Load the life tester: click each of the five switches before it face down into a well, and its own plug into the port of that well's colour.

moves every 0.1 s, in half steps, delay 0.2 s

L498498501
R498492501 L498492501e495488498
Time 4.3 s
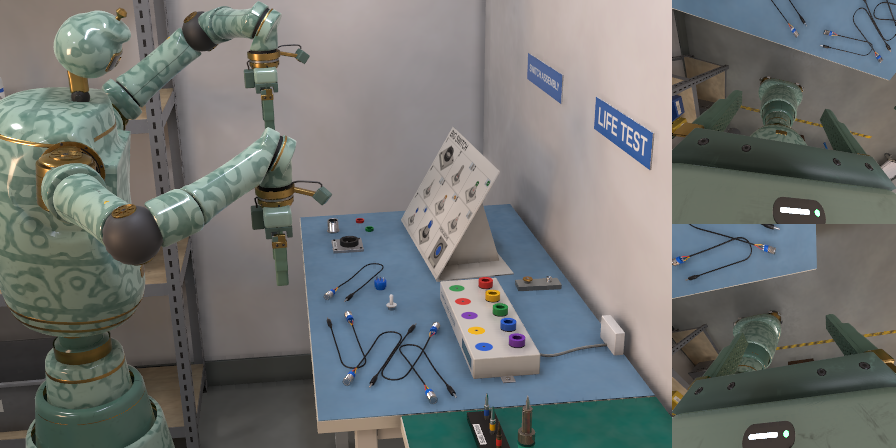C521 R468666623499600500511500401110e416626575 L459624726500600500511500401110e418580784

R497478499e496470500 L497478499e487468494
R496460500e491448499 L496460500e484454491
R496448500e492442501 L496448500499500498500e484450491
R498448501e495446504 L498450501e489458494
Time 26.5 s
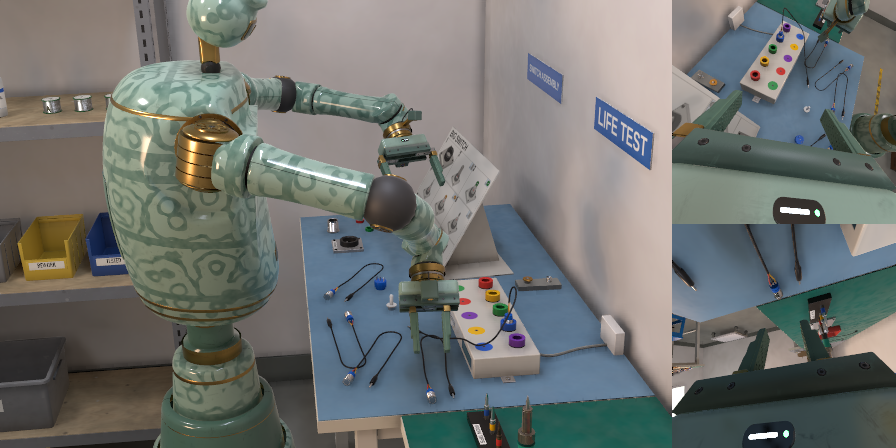C521 R534709614503568426600500504044e515629599 L541668740525564427405500468110e460624806

hold
hold
hold
R502514499499502498490
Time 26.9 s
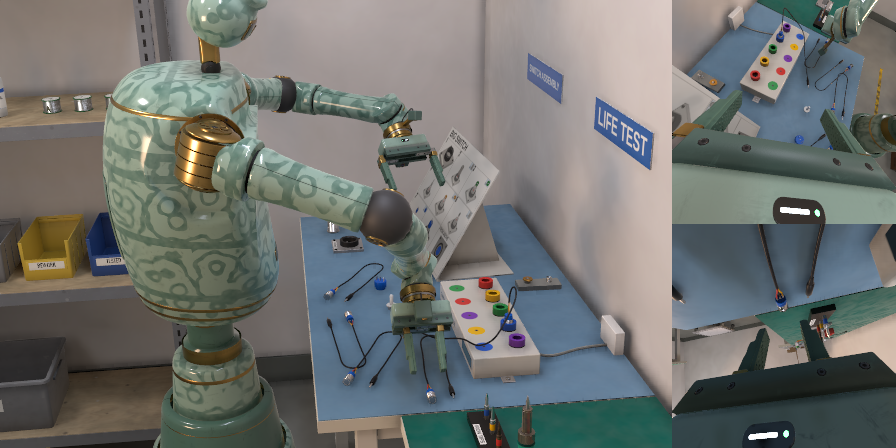C521 R533715613506565425600500508044e514633600 L541668739525564427405500468110e460624806

R504530499497506499500
R504540499498506501500
R504544499
R502538499
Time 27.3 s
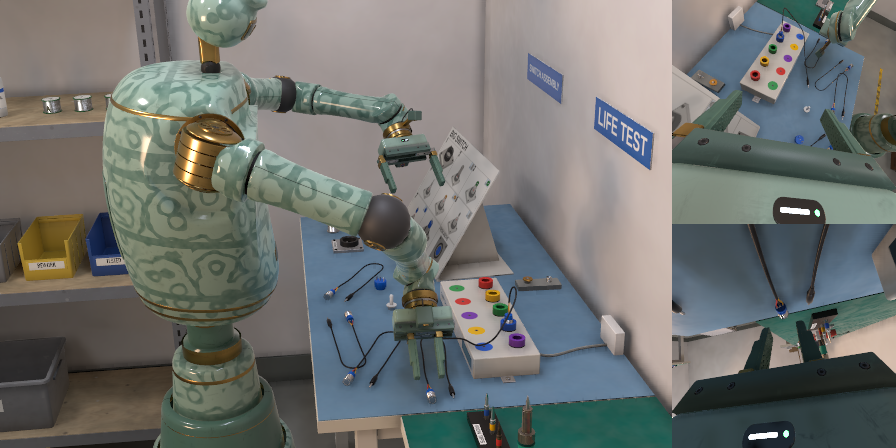C521 R533719613504564424600500505034e514635602 L541668739525564427405500468110e460624806

R500524500
R500510500
hold
hold
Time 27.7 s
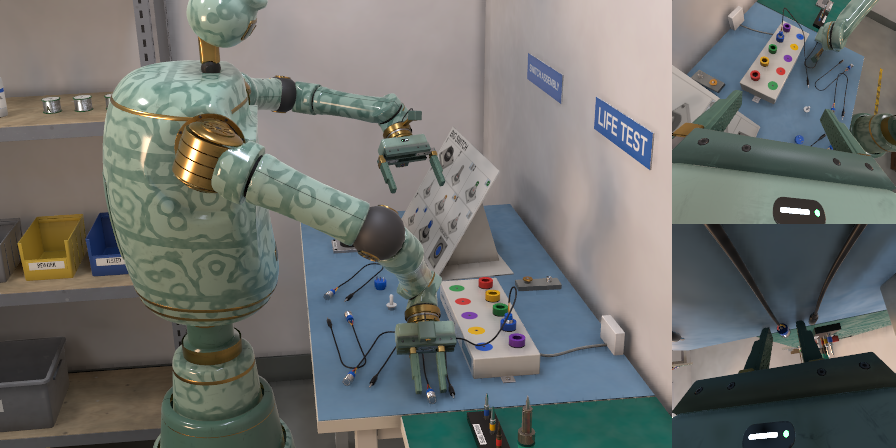C521 R534726613503564424600500504034e511642605 L541668739525564427405500468110e460624806

R497500499500500500466
hold
hold
hold
hold
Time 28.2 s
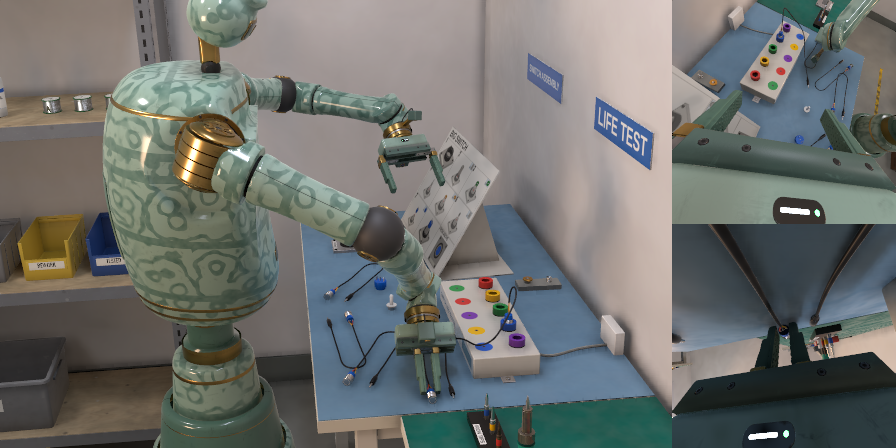C521 R534726613503564424600500504015e511642605 L541668740525564427405500468110e460624806

hold
hold
hold
hold
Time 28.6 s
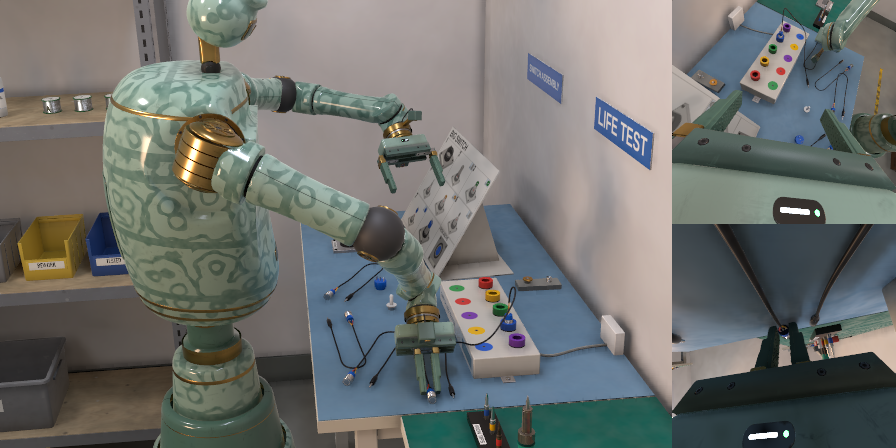C521 R534726613503564424600500504015e511642605 L541668740525564427405500468110e460624806

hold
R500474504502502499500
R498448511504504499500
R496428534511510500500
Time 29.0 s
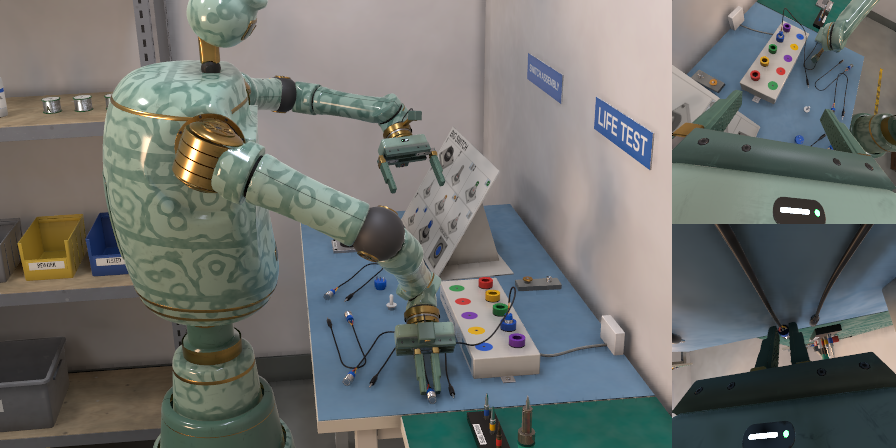C521 R534726613503565424600500504015e512640604 L541668739525564427405500468110e460624806

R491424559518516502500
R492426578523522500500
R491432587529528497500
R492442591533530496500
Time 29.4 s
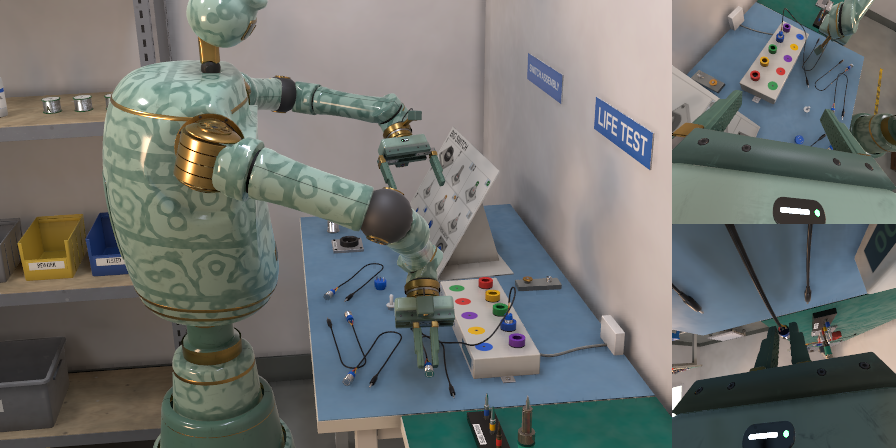C521 R533711622497572431600500496016e516628604 L541668739525564427405500468110e460624806

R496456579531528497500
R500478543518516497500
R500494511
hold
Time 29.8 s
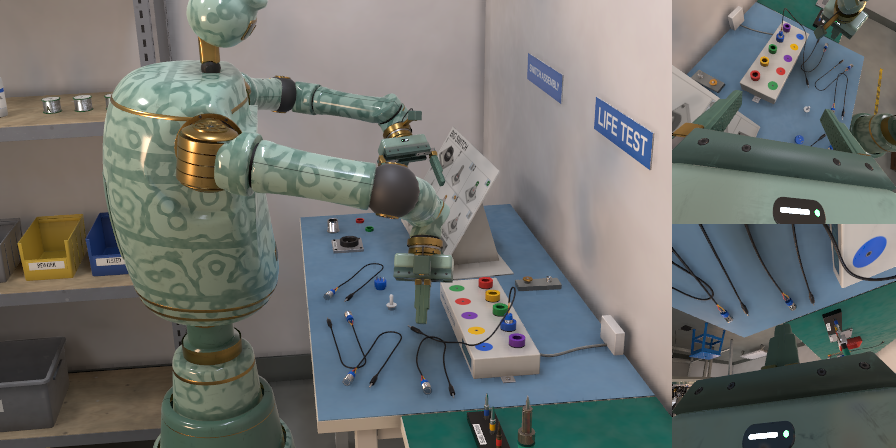C521 R532700639488585449597500476000e518621605 L541668740525564427405500468110e460624806

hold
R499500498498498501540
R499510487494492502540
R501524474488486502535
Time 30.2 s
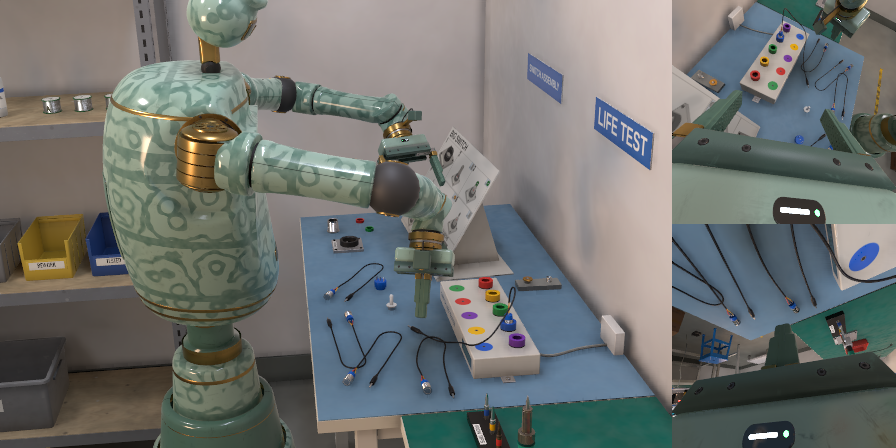C521 R532700639488585449597500476000e518622605 L541668739525564427405500468110e460624806

R500538457480476503500
R499548449474470504500
R498550445472468500500
R499546449474470499500
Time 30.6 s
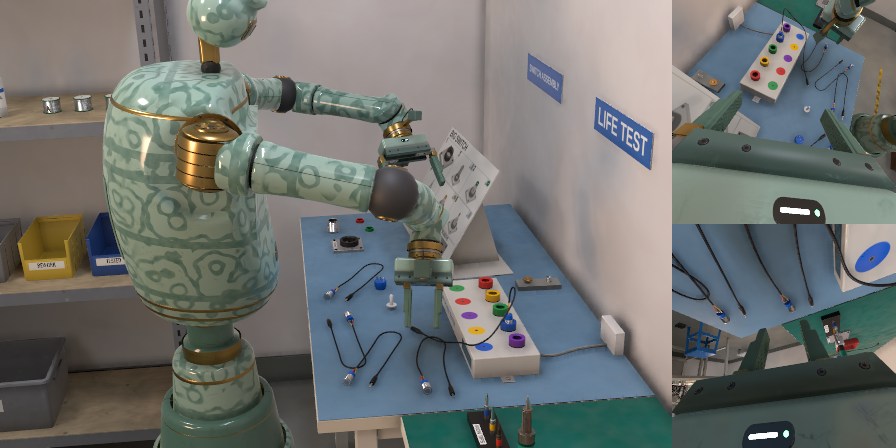C521 R532706632493579439599500489044e517627606 L541668739525564427405500468110e460624806

R501538459478474500500
R500526472485482499500
R499512485
hold
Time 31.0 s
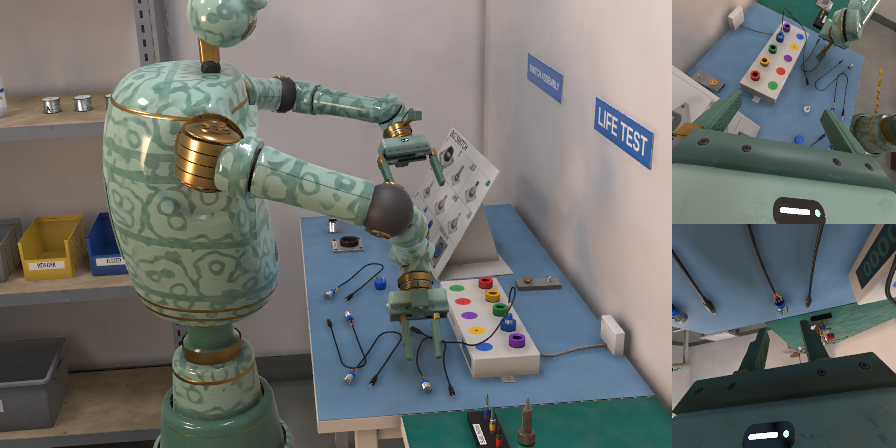C521 R532716623507567426600501509044e515634608 L541668739525564427405500468110e460624806

hold
hold
R499512498499500498490
R500526496497502497500
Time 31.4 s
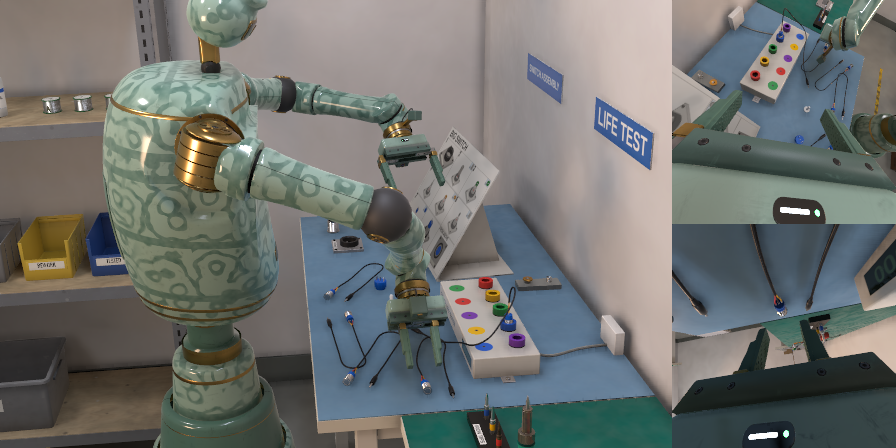C521 R532717622508566425599500512044e515634608 L541668740525564427405500468110e460624806

R500536496
R502536499
R500530500500500500500
R498520501
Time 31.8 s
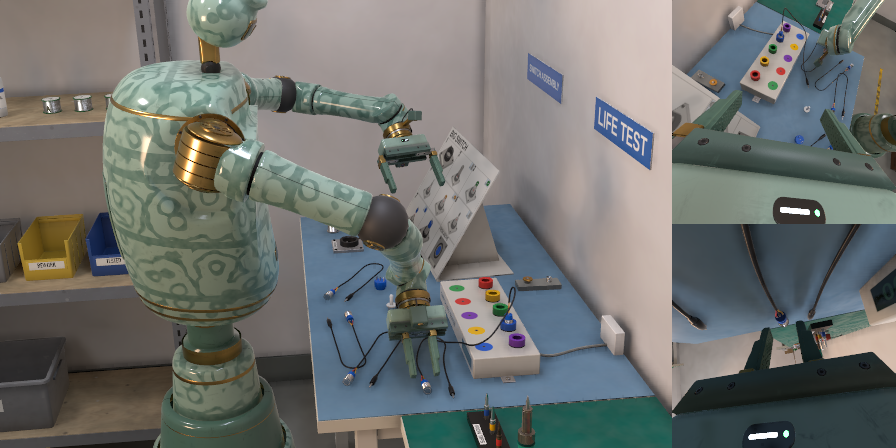C521 R532723621508564424599500510034e513640610 L541668740525564427405500468110e460624806

R498510501
hold
hold
R499500498500500500466
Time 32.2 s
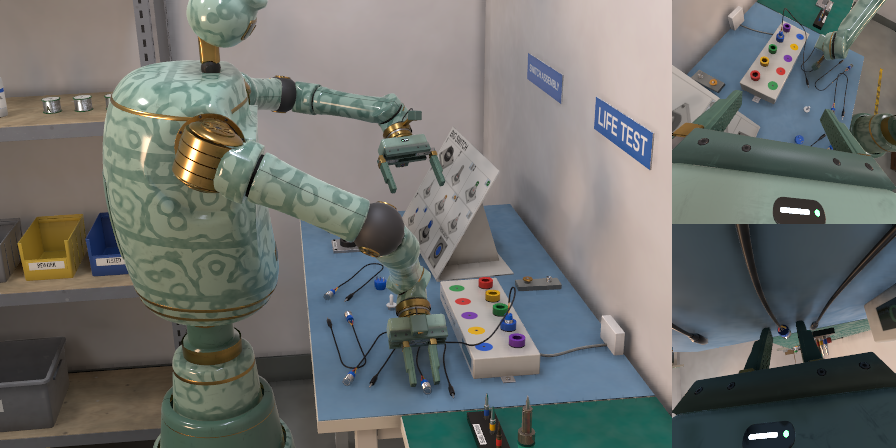C521 R532726621508564424599500511034e512642611 L541667740525564427405500468110e460624806

hold
R502500499
hold
hold
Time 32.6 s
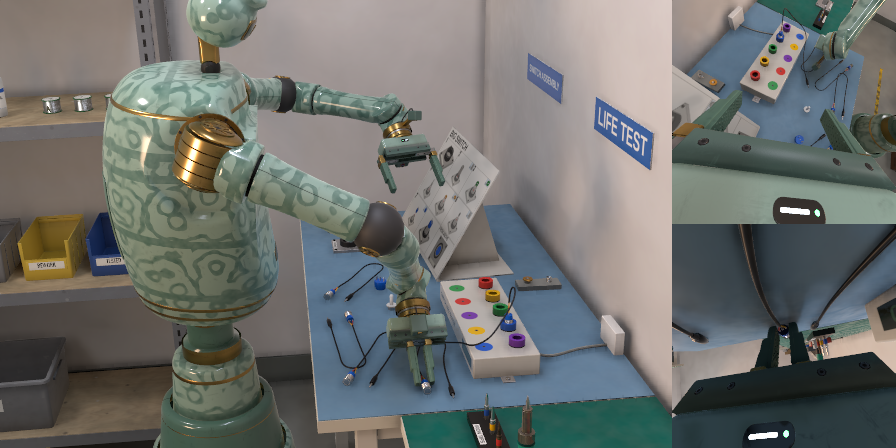C521 R532726621508564424599500511015e512642611 L541668740525564427405500468110e460624806

hold
R501476502502502499500
R499450509504504499500
R497428531511510500500
R496420551520518501500
R496422568529526502500
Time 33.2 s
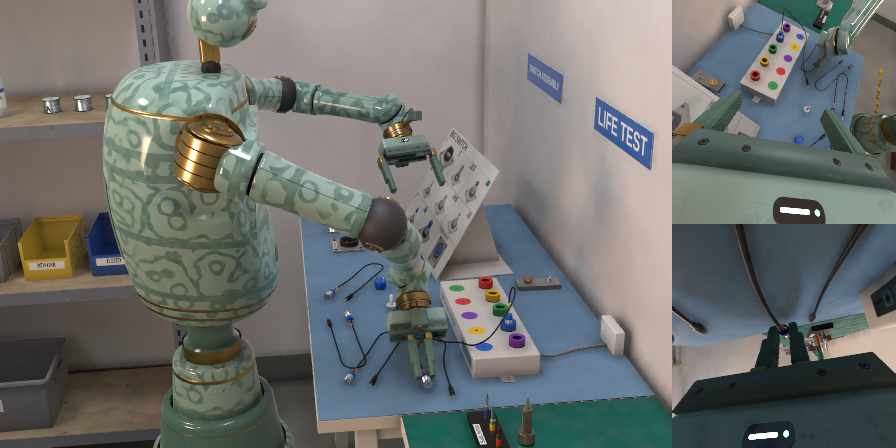C521 R532721622508565425600499509015e514638610 L541668739525564427405500468110e460624806

R497432576532530500500
R499440580535532497500
R501448579538534494500
R506458577542538492500
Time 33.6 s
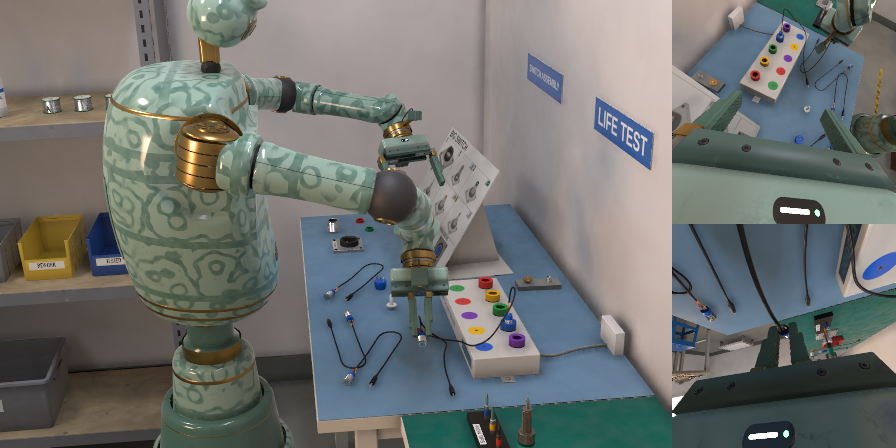C521 R532705635496578438600499492015e518625609 L541668740525564427405500468110e460624806

R509466574541540490500e499494475
R514472570541540484500
R517476566541540480500
R525480563541538478500
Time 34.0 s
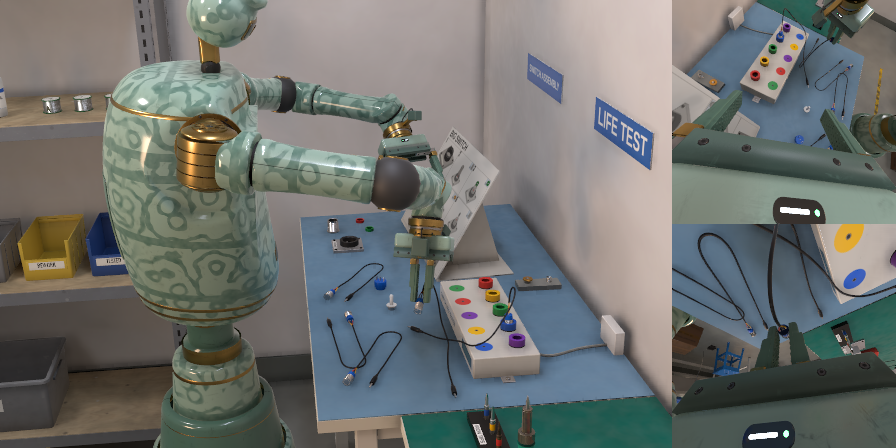C521 R533695654488594469593499462015e518620604 L541668739525564427405500468110e460624806

R530482561538540477500
R539486558537540473500
R551490553533540470500
R558494550532540466500
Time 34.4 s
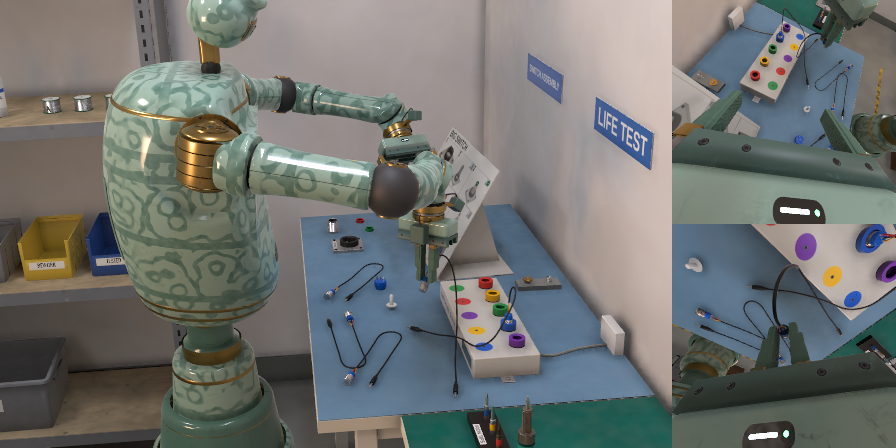C521 R539691667499600499577500437015e517622599 L541668739525564427405500468110e460624806

R564496548529540463500
R567500547526538462500
R571506545522538462500
R575514544519538460500
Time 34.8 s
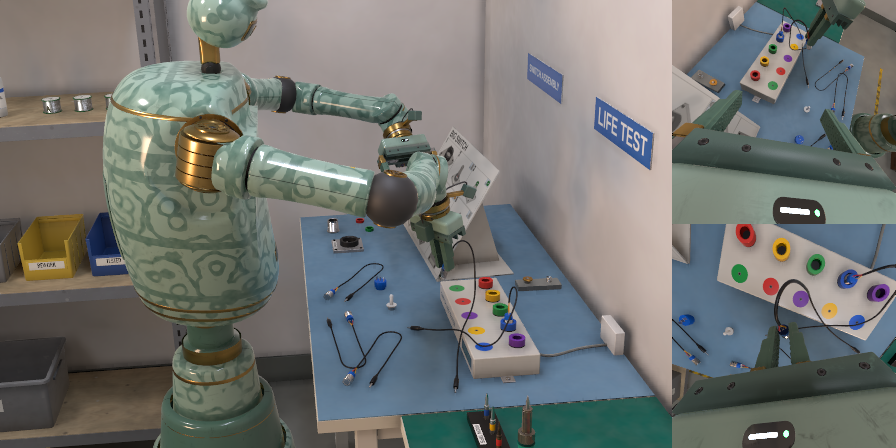C521 R551690678525595517556500417015e517626601 L541668739525564427405500468110e460624806

R575524544517538461500
R568540538513530467500
R558554529507520474500
R541554516502510484500
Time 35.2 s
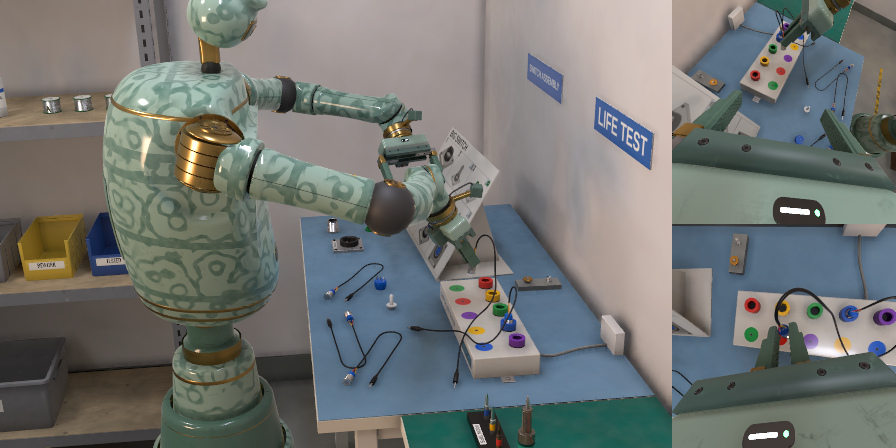C521 R567694687554582518531500405015e515634612 L541668739525564427405500468110e460624806

R524542508
R511524502
hold
hold
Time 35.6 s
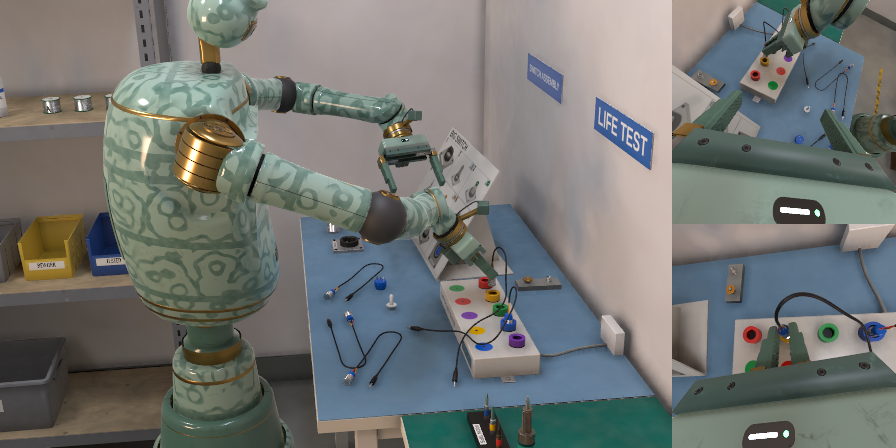C521 R575704691562577516524500403015e513640619 L541668739525564427405500468110e460624806

hold
R500500500500502500500
hold
R498498501500500500500
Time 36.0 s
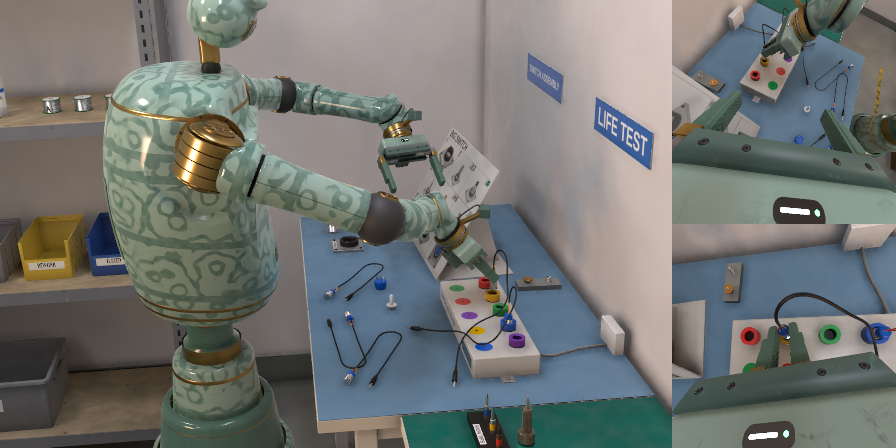C521 R575704691562577516524500403015e513640619 L541668740525564427405500468110e460624806

R497498499
hold
R499502498
R497506499
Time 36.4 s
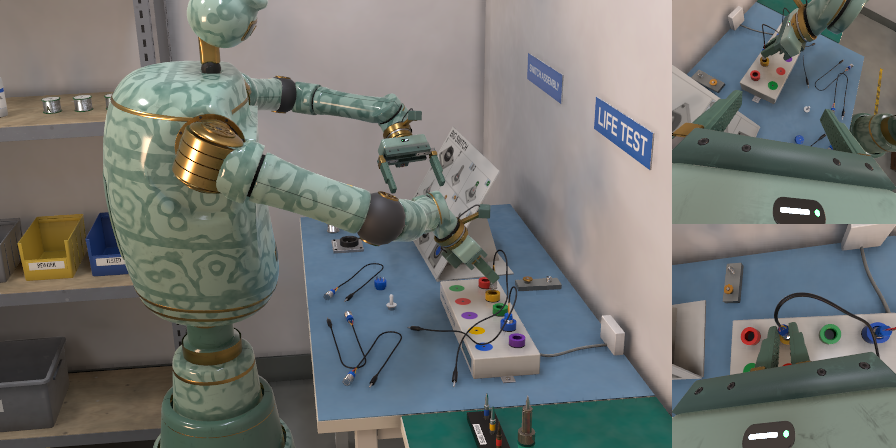C521 R575704691562577515524500403015e513640619 L541668740525564427405500468110e460624806

R497512499
R497516499
R497518499
R497514499
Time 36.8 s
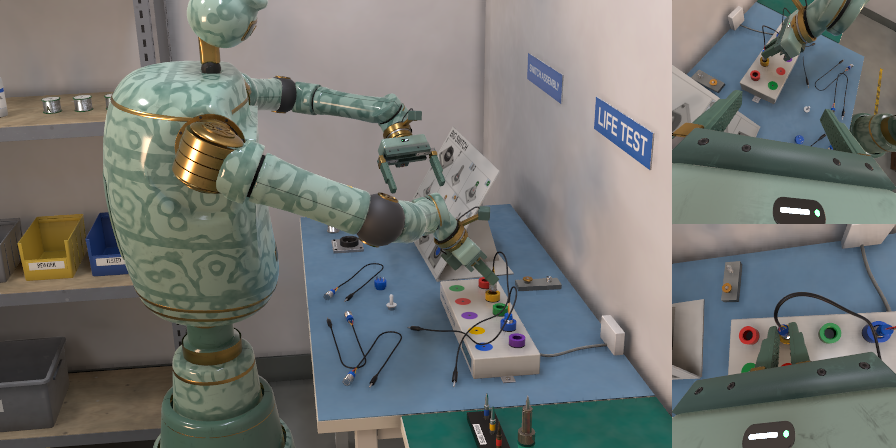C521 R575706691562577515524500403015e512641619 L541668739525564427405500468110e460624806

R500508500
R500502500
hold
hold
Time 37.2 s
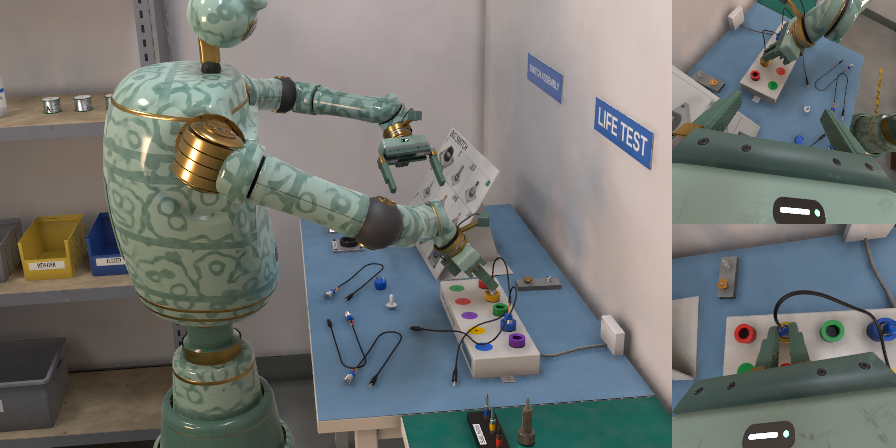C521 R575709691562577515524500403015e512642620 L541668739525564427405500468110e460624806

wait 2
R499506498
R499514498
R498518501e497502508
R497520499499500503500
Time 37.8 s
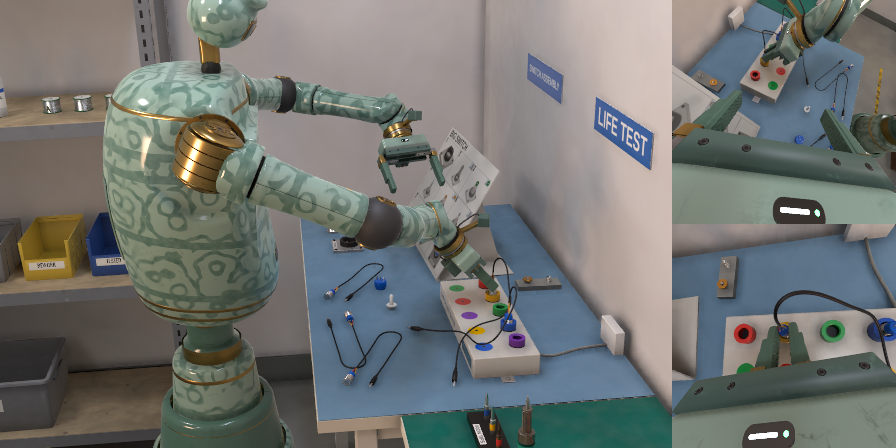C521 R575710691562577515524500403015e511643620 L541668740525564427405500468110e460624806

R497524499
R497528499
hold
hold
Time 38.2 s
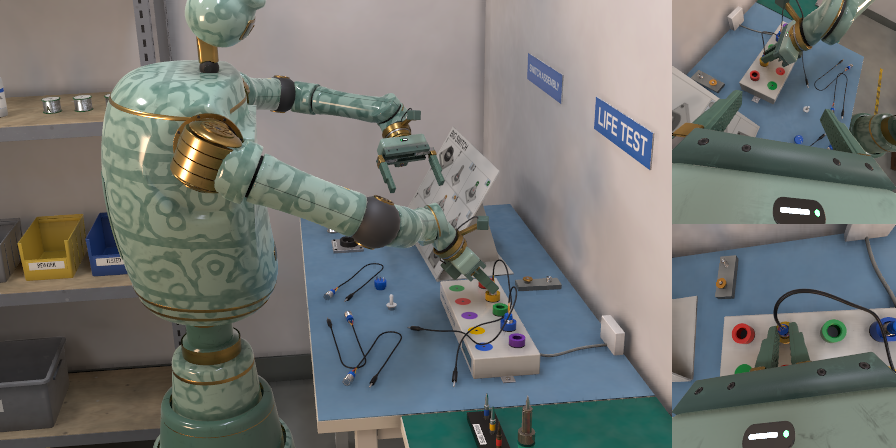C521 R575711691563576515524500403015e511643621 L540667739525564427405500468110e460624806

hold
R497524497495500519500
R497528499493500531500
R497528499494500524500
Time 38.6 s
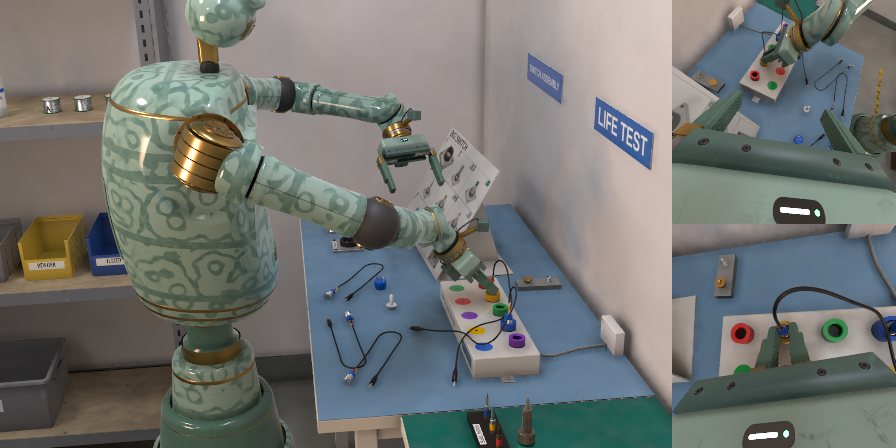C521 R575711691563576515524500403015e511642622 L540667739525564427405500468110e460624806

R497528499
hold
hold
R497512499
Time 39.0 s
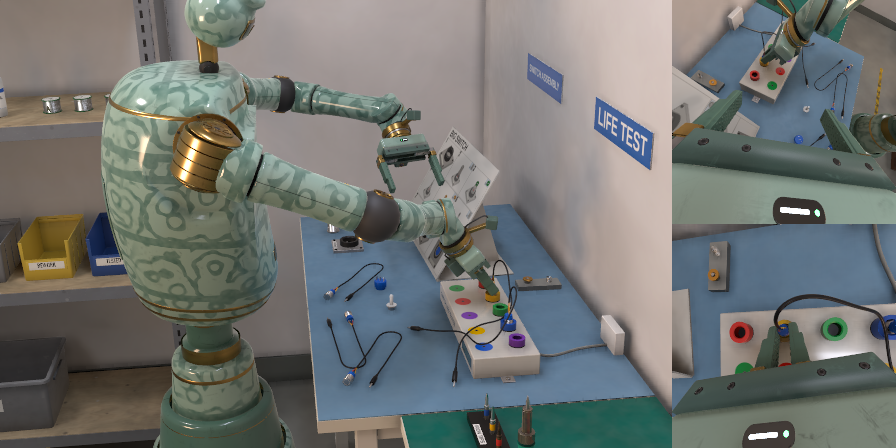C521 R575712691554583513524500403015e512641624 L540667739525564427405501468110e460624806

R499500498499500503500
R500496500
hold
hold
hold
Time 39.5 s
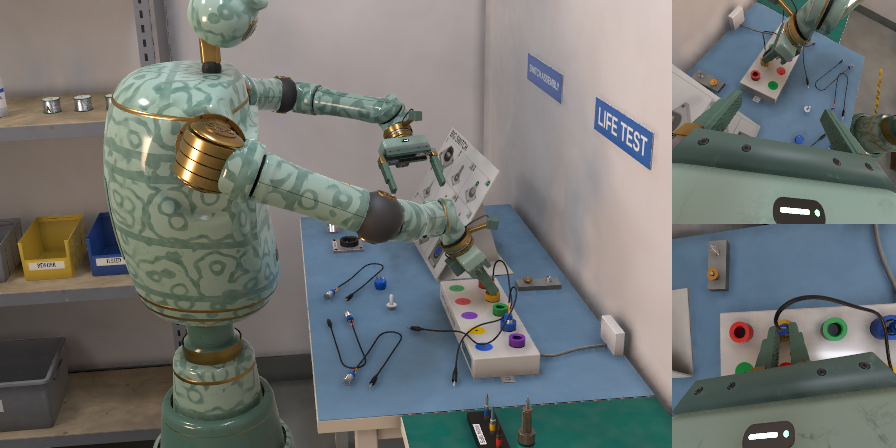C521 R575712691553584513524500403015e512641624 L541668740525564427405500468110e460624806

R500496500500500500515
hold
hold
hold
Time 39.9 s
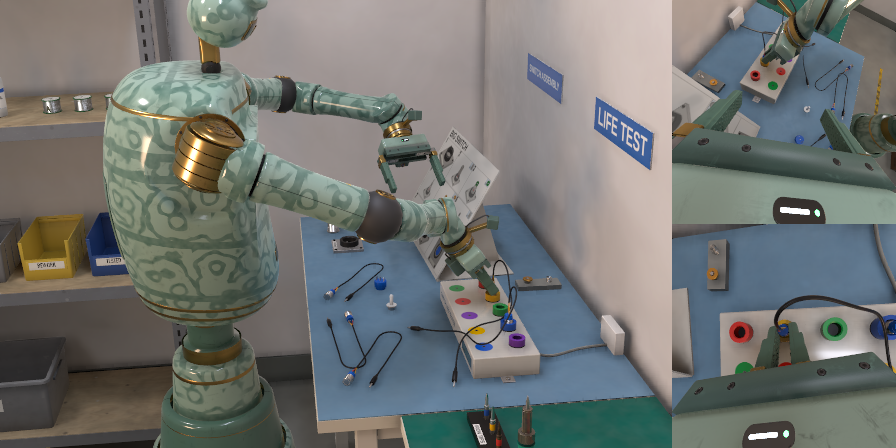C521 R575711691553584513524500403030e512641624 L541667740525564427405500468110e460624806

R496496500
R484478498
R471456492e514478465
R456432487499500503500
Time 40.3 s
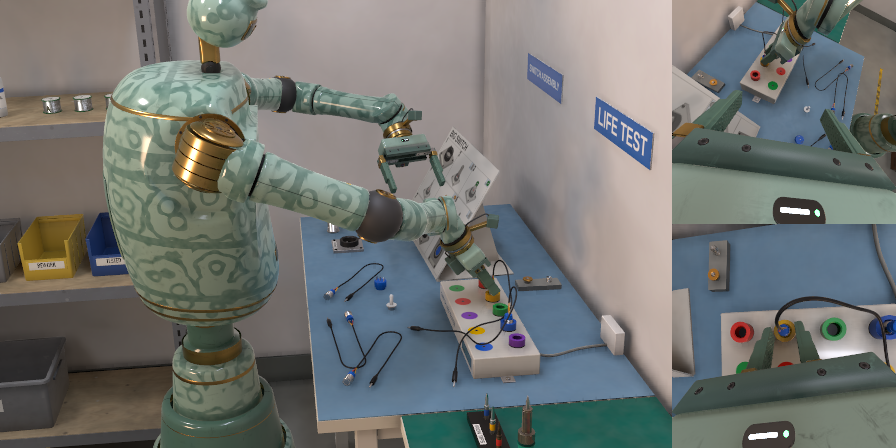C521 R574710691553584513524500403030e512641624 L541668740525564427405500468110e460624806

R445418485498500507514
R439420485495508521500
R439432485492518535500
R444460487493530543500
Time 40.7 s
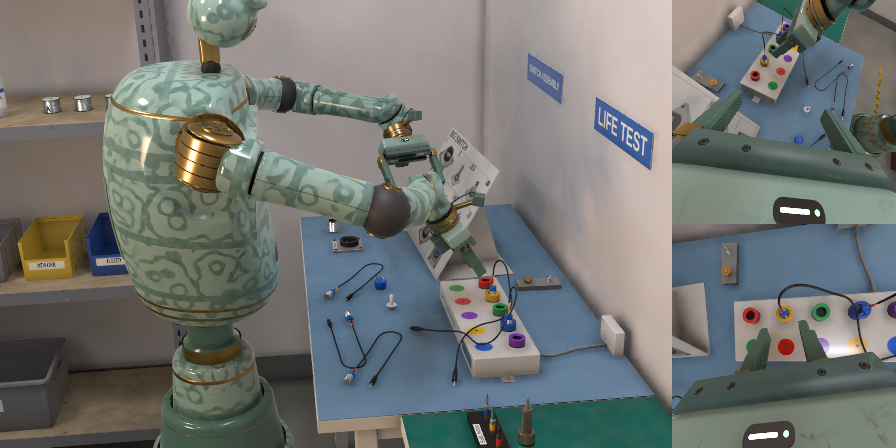C521 R563694688548587511522500402044e516633613 L541667739525564427405500468110e460624806

R451486489496540545500
R455504489500544545500
R457510489502546544500
R459514488506546543500
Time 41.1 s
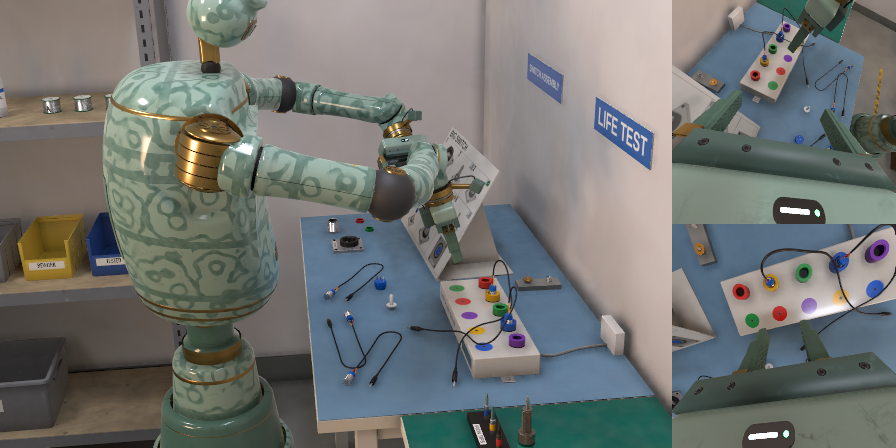C521 R553689685520598500495501400044e517628617 L541668740525564427405500468110e460624806

R461518489510546541500
R463522488513548540500
R463524488517548538500
R465528488520546535500
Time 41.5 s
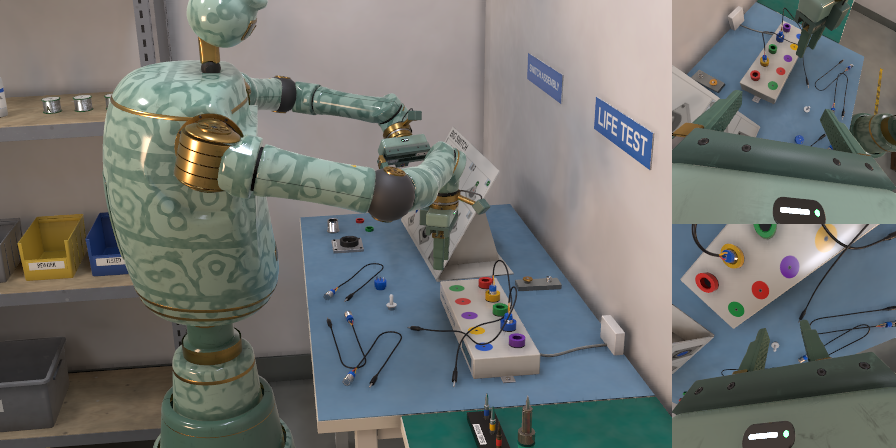C521 R545692683493600503465500406044e517628617 L541668740525564427405500468110e460624806

R465532488524546534500
R465540488527546532500
R467548487529544530500
R470560488526540524500
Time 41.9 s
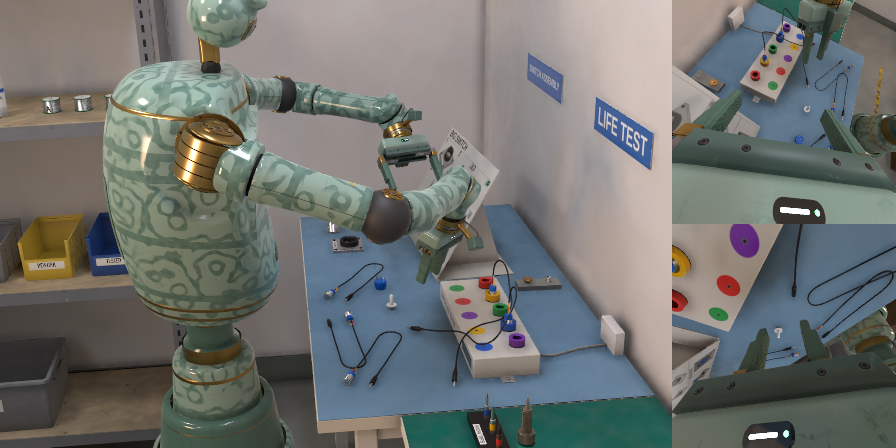C521 R538699681472593524435500424044e515635609 L541668740525564427405500468110e460624806

R474568489524536518500
R482566492517524511500
R492552497508510505500
R498528501
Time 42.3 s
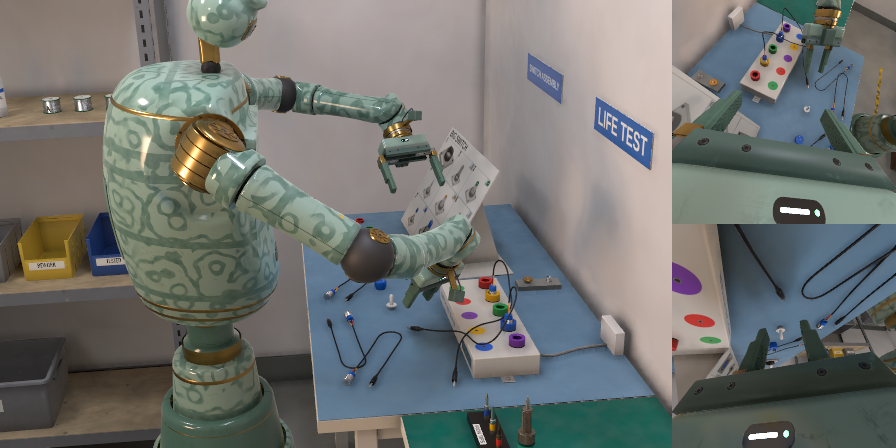C521 R532714678468580550416500446044e505651596 L541668739525564427405500468110e460624806

hold
hold
hold
hold
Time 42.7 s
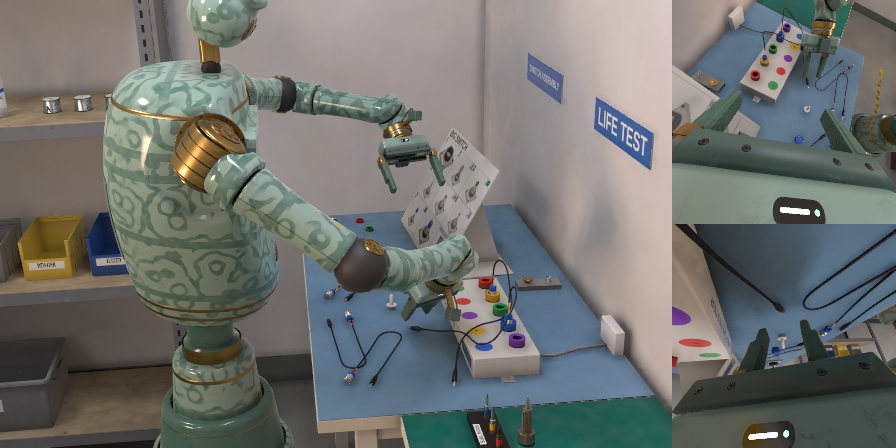C521 R531717678468579552415500447044e503653597 L541668740525564427405500468110e460624806

R500506500500490500482
R501516502499482498500
R501528502499478498500
R501534502497480499500
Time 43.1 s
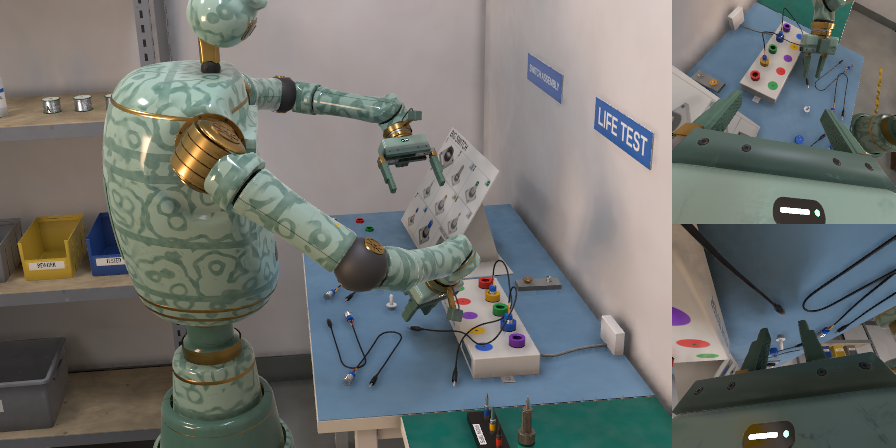C521 R532719678465580549419500442026e504653600 L541668739525564427405500468110e460624806

R500532500497488499500
R500524500
R499512498500498500500
hold
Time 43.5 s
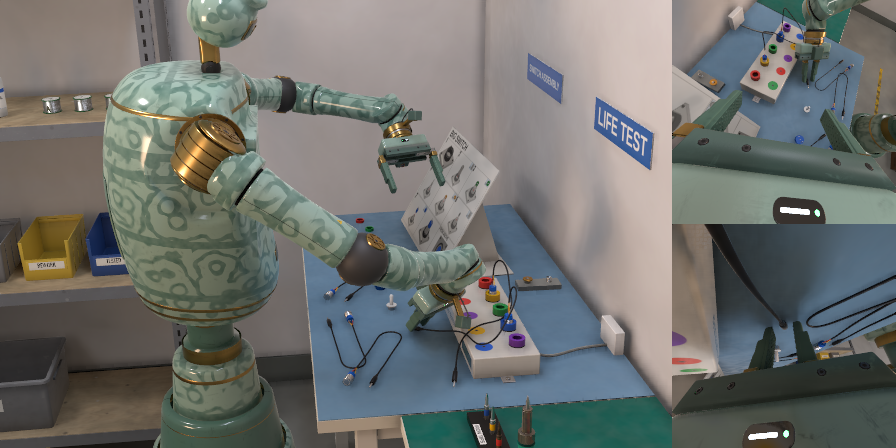C521 R532726678461580545425500434026e504654608 L541668740525564427405500468110e460624806

hold
R499500503500502500474
R498500501
hold
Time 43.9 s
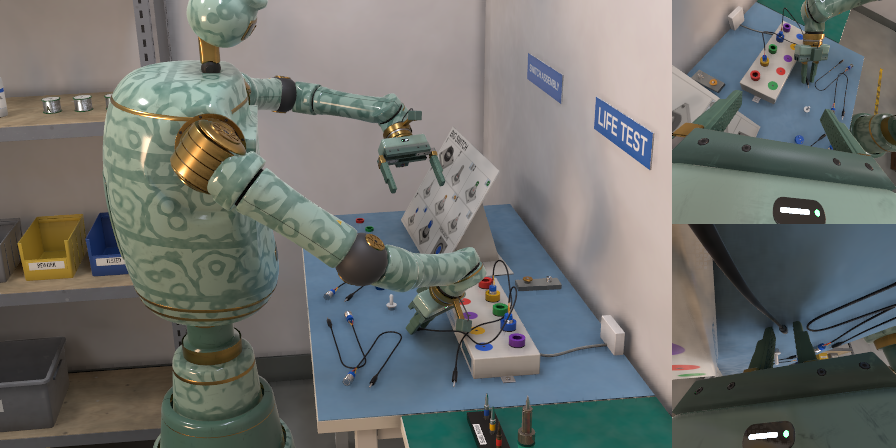C521 R532726678460580545425500434026e504654608 L541668739525564427405500468110e460624806

hold
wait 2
R500474500
R501446497499498496500
R508422486490490491500
